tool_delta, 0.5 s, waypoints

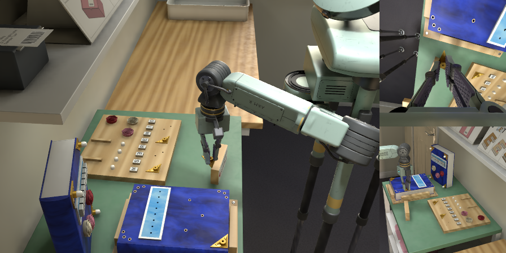R 55 723 873, 0 100 0, -99 0 -16, 12. Base. Camera 867, 0 58 81, 100 1 0

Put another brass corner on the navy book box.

R581477526501501470488 B500500500
